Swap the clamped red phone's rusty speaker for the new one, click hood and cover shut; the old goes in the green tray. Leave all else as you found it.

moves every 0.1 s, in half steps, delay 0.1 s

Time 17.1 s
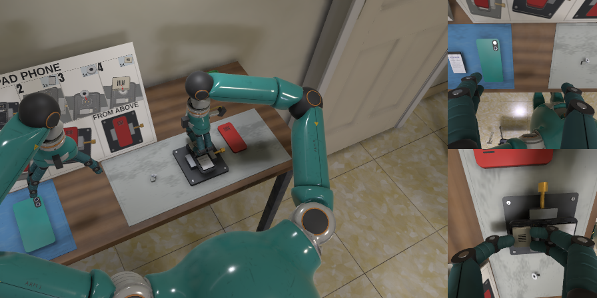C553 R506742431502600497547496412021t500480630i512518631m488518631e577700439 L430712377500600499591500542126t500575645i512426647m488426647e402688318

hold
R500498500
R500498500
hold
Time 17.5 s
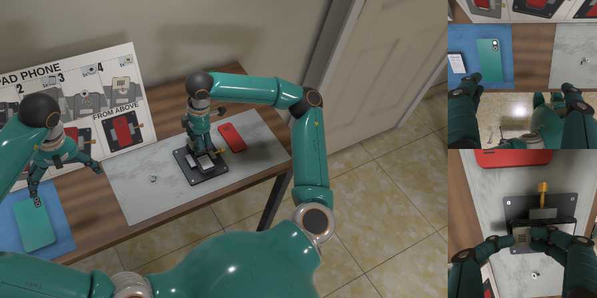C553 R506741431502600497547496412021t500480630i512518631m488518631e577700439 L430712377500600499591500542126t500575645i512426647m488426647e402688318

R500496500
R498486504
R493478512e494486494
R481484535502500501500e484490496
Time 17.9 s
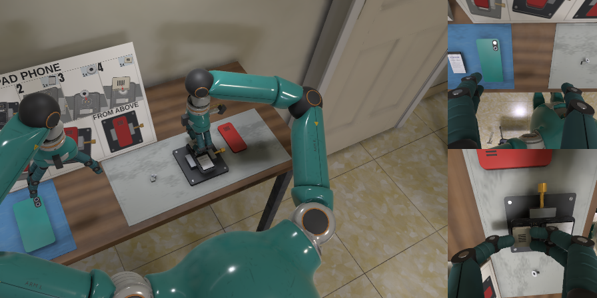C553 R505739431502600497547496412021t500480630i512518631m488518631e577700439 L430712377500600499591501542126t500575645i512426647m488426647e402688318

R468494560504500502500e473502499
R458500577e460506499
R455504583504500502500e456506497
R463514569
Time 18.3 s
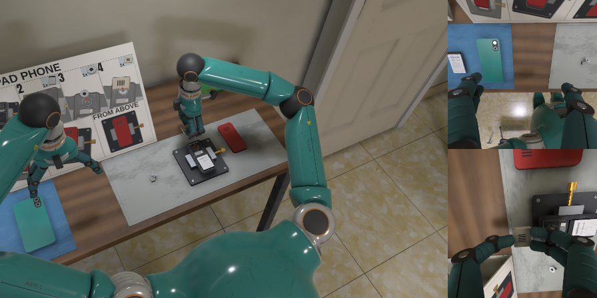C553 R498738445501600498547497412021t500480630i512518631m488518631e571699438 L430712377500600499591501542126t500575645i512426647m488426647e402688318

R473530549504500502500
R486546526 L500500500
R495552509
R500546500
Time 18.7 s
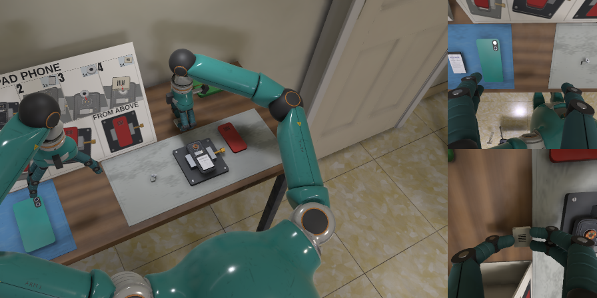C553 R494745454500600499547499412021t500480630i512518631m488518631e564703439 L430712377500600499591501542126t500575645i512426647m488426647e402688318

R500534500
R500518500
hold
hold
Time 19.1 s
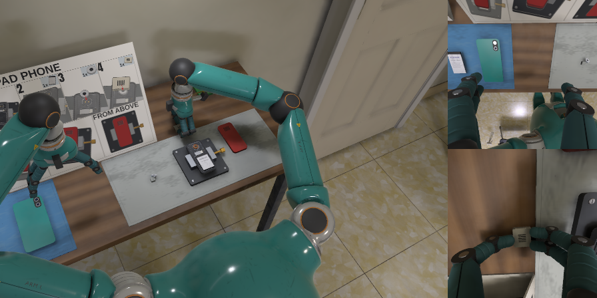C553 R494752454500600500547500412021t500480630i512518631m488518631e566707440 L430712377500600499591500542126t500575645i512426647m488426647e402688318

Rt500508496i500493497m500494497
Rt500503499i500498499m500498499
Rt500499500i500501500m500501500
Rt500498500i500502500m500502500
Rt500496500i500504500m500504500
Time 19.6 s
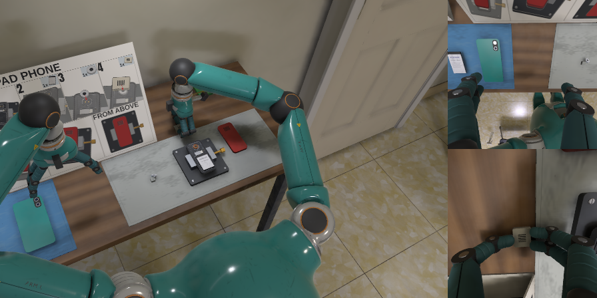C553 R494751454500600500547500412023t500479630i512519631m488519631e566707440 L430712377500600499591500542126t500575645i512426647m488426647e402688318

Rt500496500i500505500m500505500
hold
Ri500502500
hold
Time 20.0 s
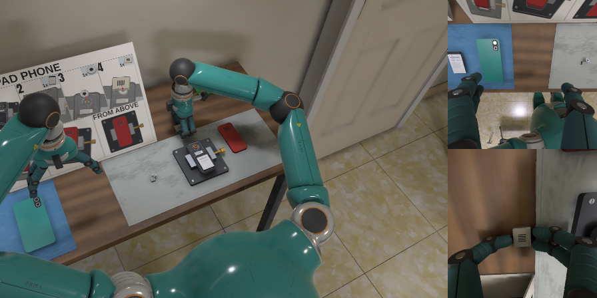C553 R494751454500600500547500412031t500475630i512523631m488523631e566707440 L430712377500600499591500542126t500575645i512426647m488426647e402688318

Ri500500499m500500499
hold
R498496499t500501500
R498494499
R500490500
R500486500
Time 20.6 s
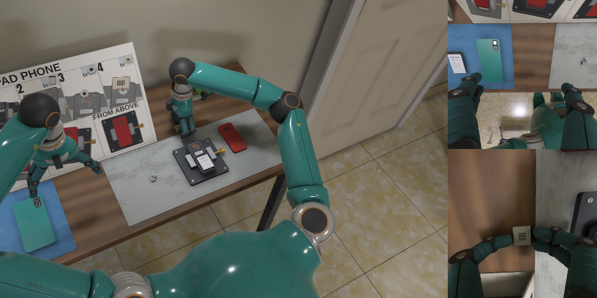C553 R493751454500600500547500412030t500476630i512523630m488523630e566706440 L430712377500600499591500542126t500575645i512426647m488426647e402688318

R500490500
hold
hold
R500478500t500505499i500495500m500495500
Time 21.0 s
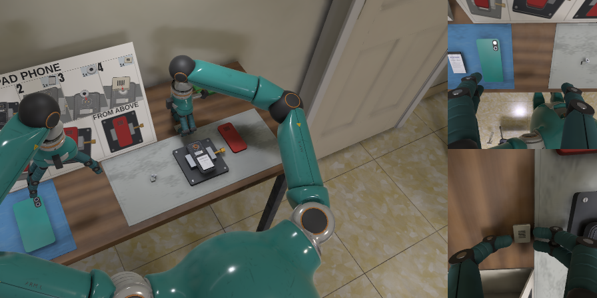C553 R493749454500600500547500412030t500476630i512523630m488523630e565706440 L430712377500600499591500542126t500575645i512426647m488426647e402688318

R501454498500504500500e499472490
R506448489500516500500t500504500i500495500
R512458482500532500500t500502500i500495500m500495500
R513474475500548500500t500502500
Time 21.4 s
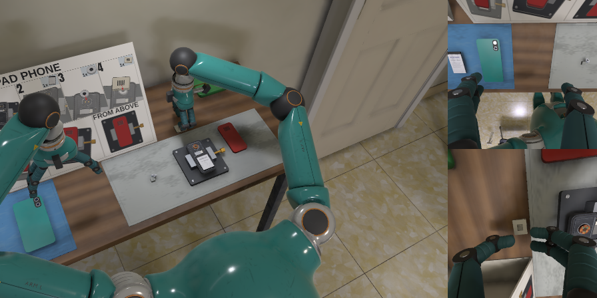C553 R495739452500600500536500407020t500481629i512518630m488518630e566700438 L430712377500600499591500542126t500575645i512426647m488426647e402689318

R515488472500560500500t500502500
R517496468500566500500t500499500i500499500m500499500e523488499
R518500467498566499500t500501499i500498499m500498499e522482496
R518500467498566499500t500500499i500499500m500499500
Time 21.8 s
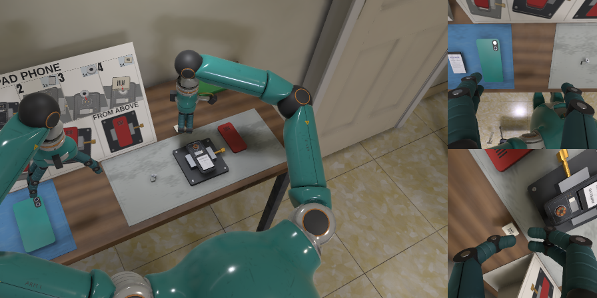C553 R498738446499600500496500400017t500482629i512516630m488515630e569698438 L430712377500600499591500542126t500575645i512426647m488426647e402688318

R518502467498566499500t500503499i500498499m500498499
R518500467498566499500t500502501i500500501m500500501
R518500467498566499500t500502500i500499500m500499500
R518500467500566500500t500500501i500501501m500501501e522482493
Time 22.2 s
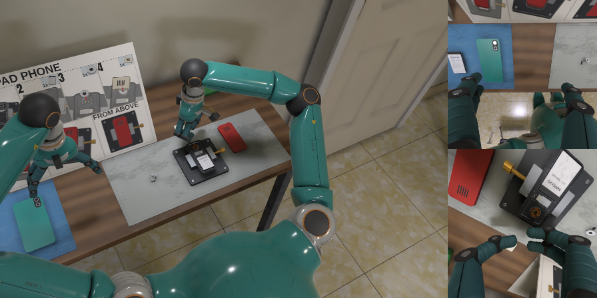C553 R502738438500600500449500414014t500484629i512514630m488514630e574696437 L430712377500600499591500542126t500575645i512426647m488426647e402688318

R518502467498566499500e520482493
R516504470498560499500e519488494
R513508475498550499500e514492496
R508504486500530500500
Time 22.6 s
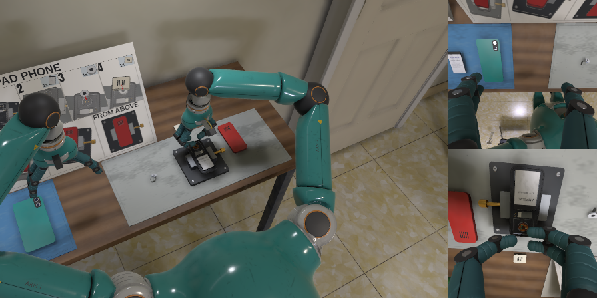C553 R505739432500600500416500446014t500484629i512515631m488515631e579692436 L430712377500600499591500542126t500575645i512426647m488426647e402689318

hold
hold
hold
R500500500
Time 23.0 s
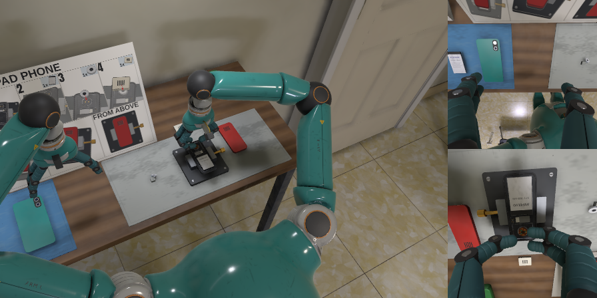C553 R506739431500600500412500453014t500484629i512515631m488515631e580692436 L430712377500600499591500542126t500575645i512426647m488426647e402688318

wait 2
R500510500
R501520498
R503522499
R502518501
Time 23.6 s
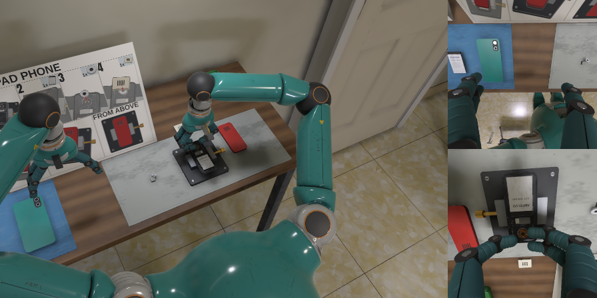C553 R506741430500600500412500453014t500484629i512515631m488515631e580693436 L430712377500600499591500542126t500575645i512426647m488426647e402688318

hold
hold
R498500499
hold
